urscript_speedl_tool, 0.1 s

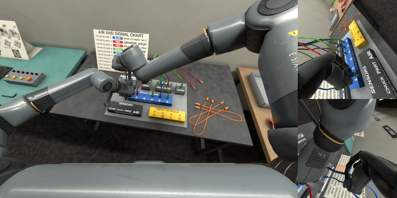R -122 436 466, 18 83 53, -94 0 33, 0, tips 17 36 108, 24 51 109, 6 45 63, -14 42 56. L -129 572 397, -21 92 34, -96 -13 -23, 8, tips 17 -31 124, 25 -59 125, 6 -53 124, -13 -51 121. Base. Head 0 57. Camera 715, 0 84 54, 100 0 0

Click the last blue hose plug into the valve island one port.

speedl(in_tool([0.000, 0.000, 0.000, 0.00, 0.00, 0.00]), a=5) # right
rq_move(254) # right
set_thumb([0.000, 0.000, 0.000]) # right
set_index([0.000, 0.000, 0.000]) # right
set_middle([0.000, 0.000, 0.000]) # right
set_ring([0.000, 0.000, 0.000]) # right
speedl(in_tool([0.000, 0.000, 0.000, 0.00, 0.00, 0.00]), a=5) # left
rq_move(255) # left
set_thumb([0.010, -0.120, -0.040]) # left
set_index([-0.010, 0.070, -0.020]) # left
set_middle([0.000, 0.034, -0.010]) # left
set_ring([0.000, 0.000, 0.000]) # left
set_base([0.000, 0.000, 0.00])
set_head([0.00, 0.00])
